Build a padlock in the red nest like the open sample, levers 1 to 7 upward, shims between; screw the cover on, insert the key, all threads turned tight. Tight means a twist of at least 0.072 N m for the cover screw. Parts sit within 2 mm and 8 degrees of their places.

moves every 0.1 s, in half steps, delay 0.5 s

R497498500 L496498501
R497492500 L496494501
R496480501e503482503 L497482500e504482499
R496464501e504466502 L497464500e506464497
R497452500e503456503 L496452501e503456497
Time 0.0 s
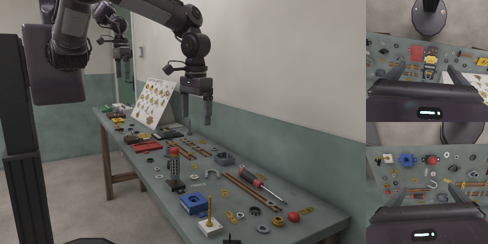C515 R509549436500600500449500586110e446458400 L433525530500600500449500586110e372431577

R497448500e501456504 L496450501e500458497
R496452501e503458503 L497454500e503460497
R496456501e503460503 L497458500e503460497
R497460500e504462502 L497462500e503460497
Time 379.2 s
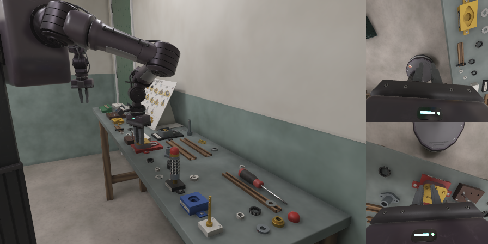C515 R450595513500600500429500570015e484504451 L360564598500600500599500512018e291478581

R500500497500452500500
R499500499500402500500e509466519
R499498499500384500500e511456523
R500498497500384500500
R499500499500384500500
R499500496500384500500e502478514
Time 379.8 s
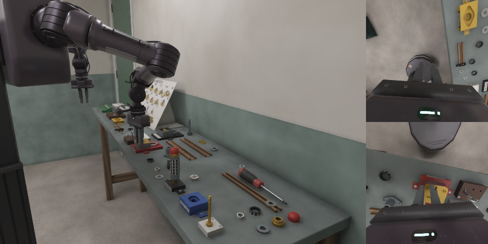C515 R450595513500600500428500569015e484504451 L360564598500600500599500512018e291478581

R500498497500384500500
R500498497500384500500
R499498499500384500500
R499500496500384500500
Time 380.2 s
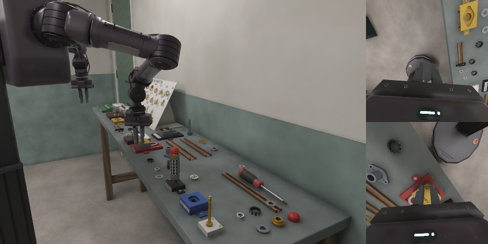C515 R450595513500600500401500490015e485497455 L360564598500600500599500512018e291478581

R500500497500384500500
R500498497500384500500
R500498497500384500500e500474517
R500500497500382500500
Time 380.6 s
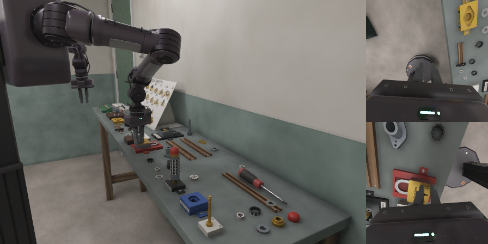C515 R450595513500600500446500416015e486492457 L360564598500600500599500512018e291478581

R500500497500384500500
R499498496501384501500e495470518
R499498496500384500500
R500498497501384499500e497484514 Le507498504
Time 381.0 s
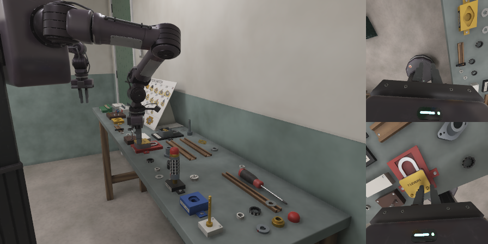C515 R450595513500600500531500405015e486488460 L360564598500600500599500512018e291478581

R500500497500384500500e501502499
R501500499500384500500e501502499
R503498497500384500500e500502500 Le507500504
R500498497500384500500e499500501 Le506498503
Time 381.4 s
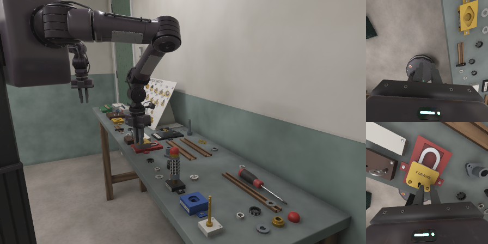C515 R450595513500600500589500454015e485483463 L360564598500600500599500512018e291478581

R500500497500384500500e499502501 Le506498503
R500500497500384500500
R499500499500384500500
R499498499500392500485
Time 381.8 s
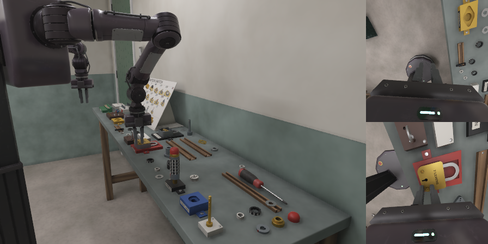C515 R450595513500600500586500550015e485481464 L360564598500600500599500512018e291478581

R500498497500432500500
R500498497500476500500
R500500497
hold
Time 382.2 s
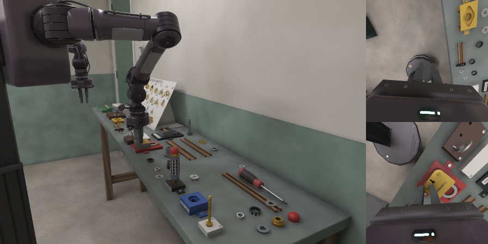C515 R450595513500600500515500599015e484479466 L360564598500600500599500512018e291478581

hold
hold
hold
R501500499500550500500
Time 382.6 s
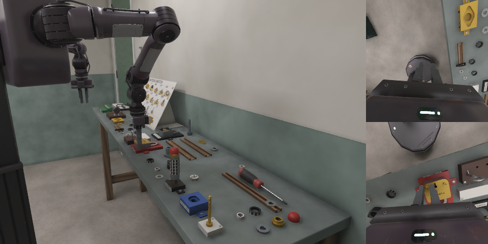C515 R450595513500600500474500597008e484477467 L360564598500600500599500512018e291478581

R501500499500600500500
R501500499501616499500
R500500497501616499500
R500500497503616500500
R500500497501616501500e503524483
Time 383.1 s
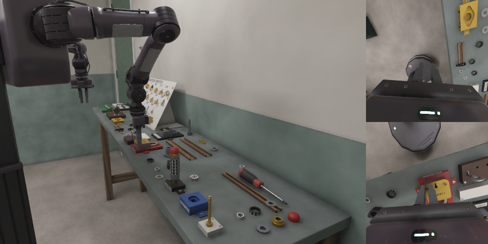C515 R450595513500600500474500597008e484477467 L360564598500600500599500512018e291478581

R500500497501618501500
R500498497500618500500
R500498497500616500500
R500500497500616500500
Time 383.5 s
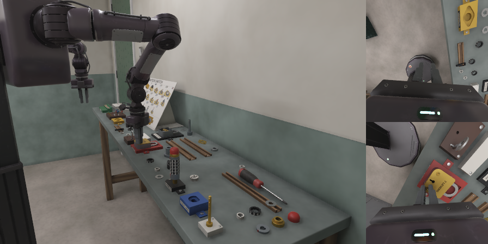C515 R450595513500600500553500585008e485483463 L360564598500600500599500512018e291478581

R500498497500616500500e497520494
R500498497500616500500
R500498497500616500500
R500498497500618500500
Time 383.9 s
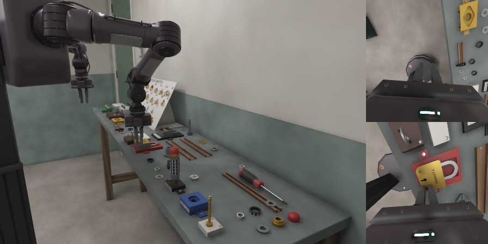C515 R450595513500600500599500512008e486489459 L360564598500600500599500512018e291478581

R499498499500618500500e497520491
R499498499500616500500
R499498499501616499500
R500498497501616499500e496518493
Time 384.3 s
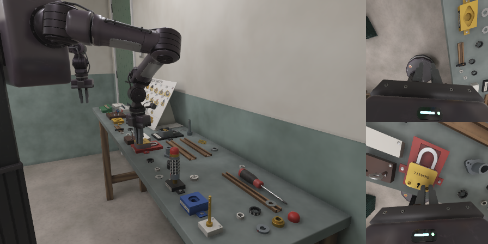C515 R450595513500600500563500423008e485495455 L360564598500600500599500512018e291478581

R500498497501616501500e500498500
R501498499501618501500
R500498500500618500500e499506501
R500498500500616500500e501494507
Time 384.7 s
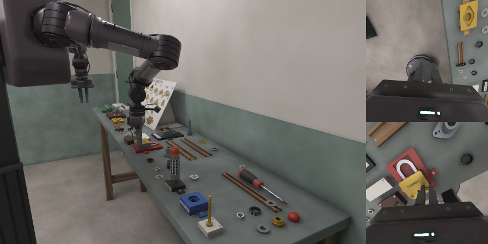C515 R450595513500600500479500402008e485500453 L360564598500600500599500512018e291478581

R500498500500616500500
R501498499500618500510e497510497
R501498499501618499507
R501498499501608499500
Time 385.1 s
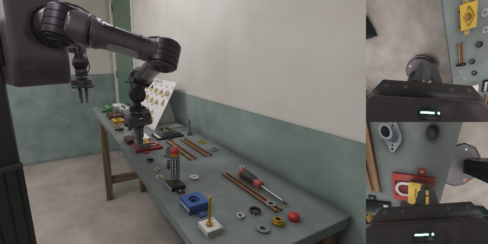C515 R450595513500600500416500445008e484501452 L360564598500600500599500512018e291478581

R501498499501568499500
hold
hold
hold
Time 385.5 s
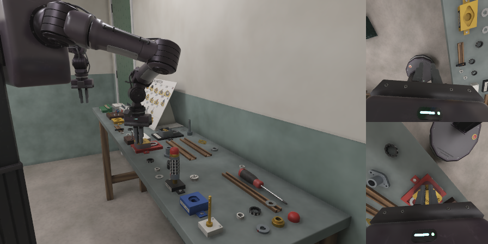C515 R450595513500600500409500542008e484503452 L360564598500600500599500512018e291478581

R499500496
hold
hold
hold
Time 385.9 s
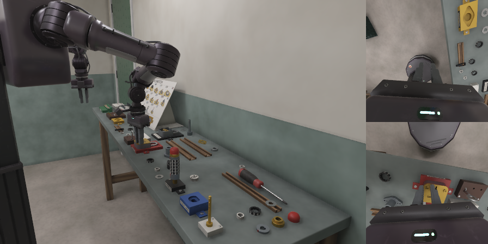C515 R450595513501600500433500574015e483504451 L360564598500600500599500512018e291478581

R500500497500452500500
R499500499500404500500e508466517
R499498499500388500500e509456524
R500498497500386500500
R500498497500386500500
R500500497500386500500e502478514
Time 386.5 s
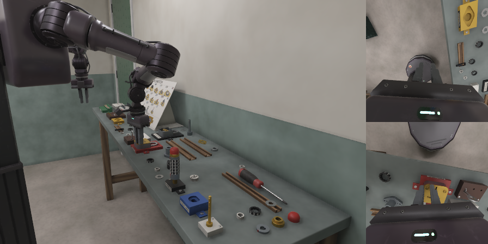C515 R450595513501600500429500571015e484505451 L360564598500600500599500512018e291478581

R500500497500386500500
R500498497500386500500
R500498497500386500500
R500498497500386500500
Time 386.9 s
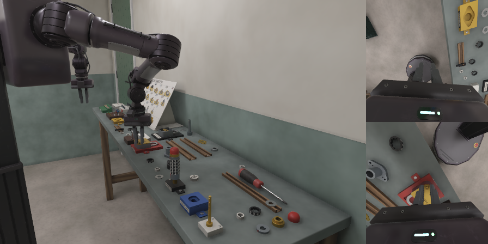C515 R450595513500600500400500493015e485498454 L360564598500600500599500512018e291478581

R500500497500386500500
R500500497501386499500
R499498499501386499500
R499498499500386500500e498470521
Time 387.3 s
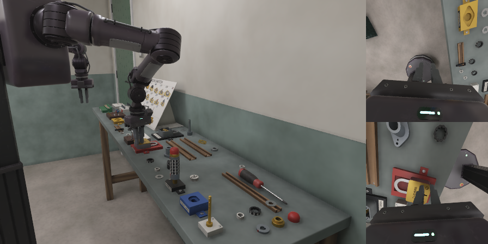C515 R450595513500600500441500419015e486493456 L360564598500600500599500512018e291478581

R500500497500388500500
R501500499501388499500
R500498497500386500500
R500498497500386500500
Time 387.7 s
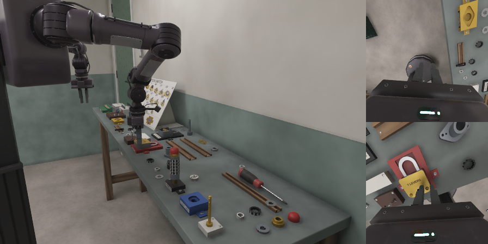C515 R450595513500600500524500403015e486490458 L360564598500600500599500512018e291478581

R500500497500386500500e498488510
R500500497500386500500e500500503 Le506506503
R500498497500386500500e500504497
R500498497500386500500e500502500
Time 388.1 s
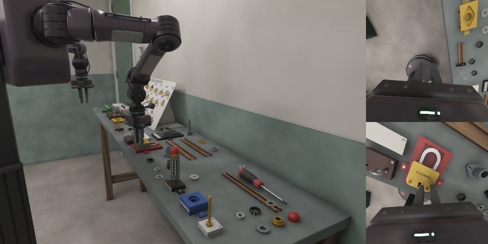C515 R450595513500600500590500456015e485484462 L360564598500600500599500512018e291478581

R500500497500386500500e500500503
R500500497500386500500e498498504 Le506508503
R499500499500386500500
R500500497501394499485
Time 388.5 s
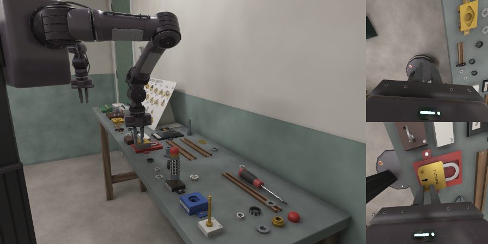C515 R450595513500600500591500541015e485481464 L360564598500600500599500512018e291479581

R500498497500436500500
R500498497500478500500
hold
hold
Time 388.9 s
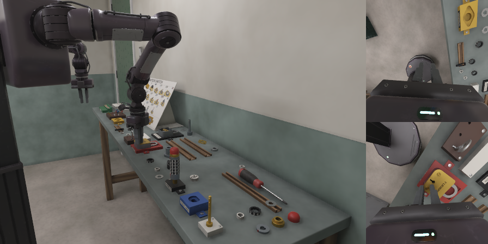C515 R450595513500600500528500596015e485481464 L360564598500600500599500512018e291478581

hold
hold
hold
R501500499500548500500
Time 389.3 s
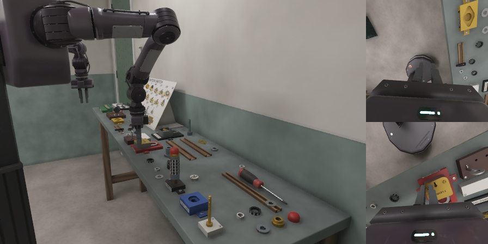C515 R450595513500600500488500599008e484478467 L360564598500600500599500512018e291478581

R501500499501596501500
R501500499501614501500
R500500497500614500500
R500500497501614499500e503522486
R500500497500614500500
R500500497500614500500
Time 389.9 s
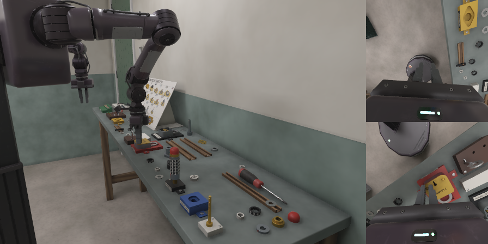C515 R450595513500600500513500599008e484479466 L360564598500600500599500512018e291478581

R500500497500614500500
R500500497500614500500
R500500497500612500500e499520493
R500500497500614500500
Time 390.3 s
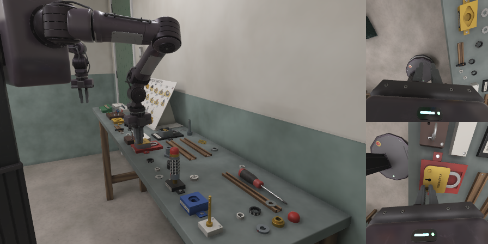C515 R450595513500600500584500554008e486485461 L360564598500600500599500512018e291478581

R500500497501614499500
R499500496501614499500
R499500496501614501500
R499500499501614501500e497518491
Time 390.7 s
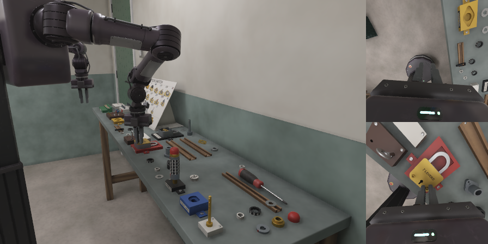C515 R450595513500600500595500470008e486491458 L360564598500600500599500512018e291478581

R499500499500614500500
R499500499500614500500
R499500499501614501500
R499500499501614501500e500500500
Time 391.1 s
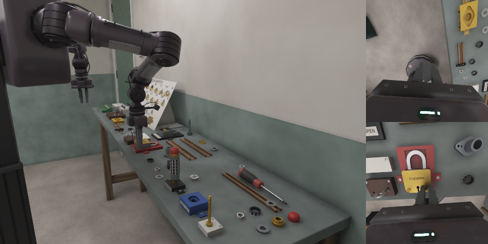C515 R450595513500600500528500404008e485497454 L360564598500600500599500512018e291478581

R501500499500614500500
R501498499500614500500e499504501
R501498499500614500500e501494504
R501500499501614499500
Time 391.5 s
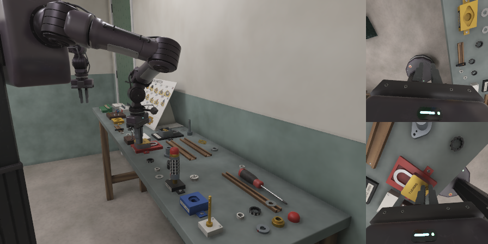C515 R450595513500600500454500411008e485500453 L360564598500600500599500512018e291478581

R501498499501616499510e499510496
R500498497501616501506
R500500497501606501500
R500500497500566500500
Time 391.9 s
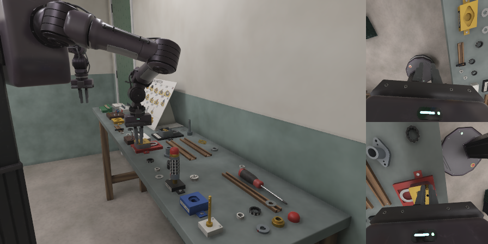C515 R450595513500600500402500478008e484501452 L360564598500600500599500512018e291478581

hold
hold
R500498497
hold
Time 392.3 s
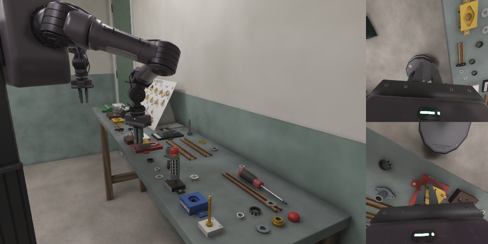C515 R450595513500600500420500560008e484503452 L360564598500600500599500512018e291478581

hold
hold
R500500497500466500500
R500500497500430500500e505478511
R499498499500418500500e509462519
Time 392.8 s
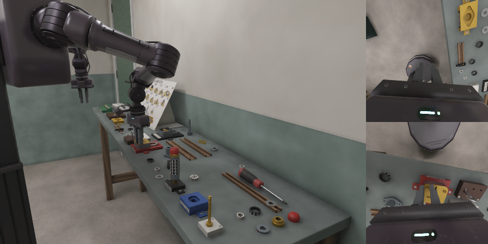C515 R450595513500600500433500574014e483505451 L360564598500600500599500512018e291478581

R499498499500416500500
R500498497500416500500
R500498497500422500486e504480510
R500500497500452500500
hold
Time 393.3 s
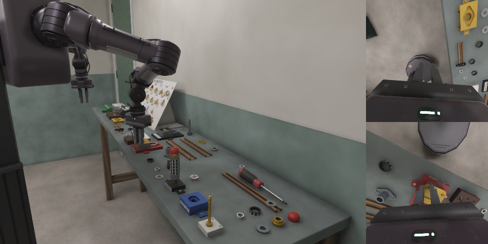C515 R450595513500600500409500540014e485500453 L360564598500600500599500512018e291478581

hold
hold
hold
hold
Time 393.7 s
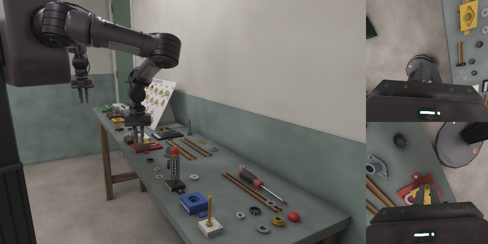C515 R450594513500600500400500491014e485497455 L360564598500600500599500512018e291478581

hold
R500498497503536500500
R500498497503570500500
R500498497500582500500
R501498499500584500510
R501498499500584500506e497510497
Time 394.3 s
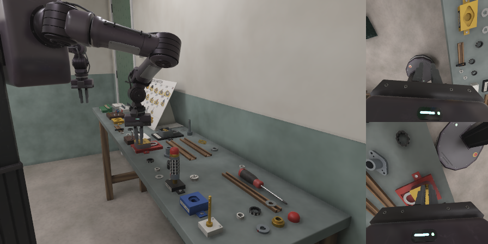C515 R450595513500600500401500488008e485497455 L360564598500600500599500512018e291478581

R500498497500578500500
R500498497500548500500
hold
R500500497500502500500
